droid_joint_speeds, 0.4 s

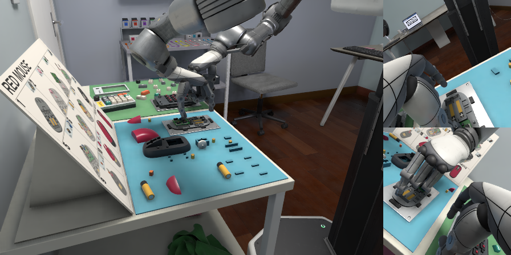R joints 10 53 -55 126 7 -46 47, 476 -175 58, 11 13 -99, 85 50 16, 21, tips 15 25 122, 17 77 124, 7 47 81, -11 43 72. L joints 66 14 -79 70 114 -84 -93, 485 -49 45, -17 6 -98, 91 39 -13, 48, tips 11 -7 134, 16 -94 136, 6 -47 80, -11 -43 71. Torso joints 847. Base. Camera 495 720 363, 1 -90 -44, -100 -1 0

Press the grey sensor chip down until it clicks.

[0.01, 0.00, 0.00, -0.02, 0.02, 0.01, 0.00, 0.80, 0.000, 0.000, 0.000, 0.000, 0.000, 0.000, 0.000, 0.000, 0.000, 0.000, 0.000, 0.000, -0.04, -0.08, -0.01, -0.16, -0.03, -0.02, -0.09, 0.54, 0.000, 0.000, 0.000, 0.000, 0.000, 0.000, 0.000, 0.000, 0.000, 0.000, 0.000, 0.000, -0.001, 0.000, 0.000, 0.000]
